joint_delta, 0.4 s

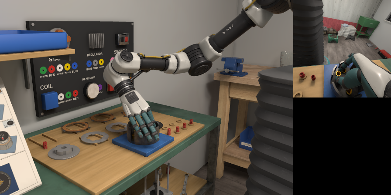R joints 10 46 84 89 -104 -62, 331 -383 63, -36 13 -92, 29 96 2, 53, tips 20 32 125, 21 60 126, 4 139 114, -16 134 108, -35 118 91. Torso joints 437. Base. Camera 843 270 405, -58 -77 -27, -80 60 1

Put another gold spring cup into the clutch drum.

R513481453485494471485t501505499i500496499m500500500r500500500l500500500 B500500500
